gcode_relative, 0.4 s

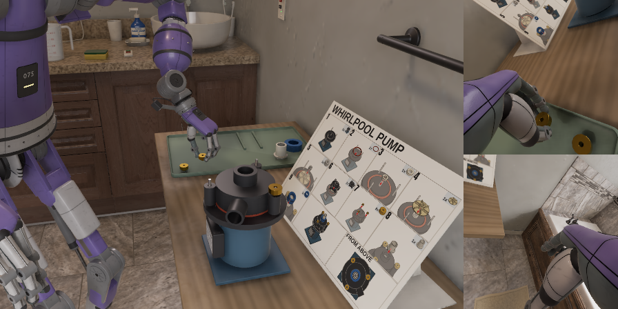R 392 -344 222, 0 0 -100, 100 0 0, 96, tips 15 -12 123, 21 106 124, 4 106 125, -13 107 122. L 269 348 49, 0 0 -100, -100 -1 0, 18, tips 15 -30 124, 24 -63 125, 6 -63 125, -10 -42 56. Base. Camera 828 -572 596, -40 80 -45, 89 45 1

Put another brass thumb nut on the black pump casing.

T2 G91 G1 X30.5 Y-25.0 Z45.7 A-0.1 B-0.1 C14.8 S3.6
